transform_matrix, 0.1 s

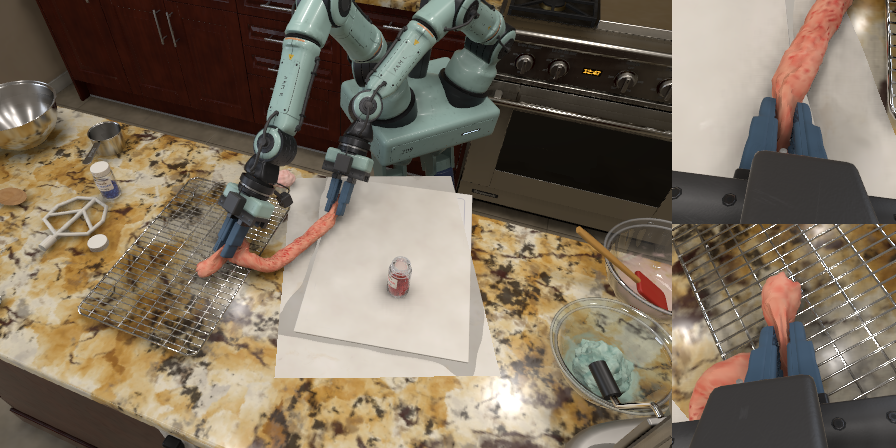R 324 -676 42, 31 -64 -70, -90 -43 -1, 11. L 294 -428 24, 47 -52 -72, -74 -67 0, 15. Camera 972 -718 776, -62 27 -74, 40 92 -1
right matrix: 0.292 -0.905 0.309 0.324 -0.636 -0.426 -0.643 -0.676 0.714 -0.009 -0.700 0.042; gripper: 0.011
left matrix: 0.477 -0.745 0.467 0.294 -0.533 -0.667 -0.520 -0.428 0.699 -0.001 -0.715 0.024; gripper: 0.015

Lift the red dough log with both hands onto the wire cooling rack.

right matrix: 0.287 -0.911 0.298 0.334 -0.642 -0.413 -0.646 -0.677 0.711 -0.006 -0.703 0.066; gripper: 0.008
left matrix: 0.451 -0.774 0.444 0.304 -0.550 -0.633 -0.545 -0.428 0.703 0.001 -0.711 0.053; gripper: 0.014
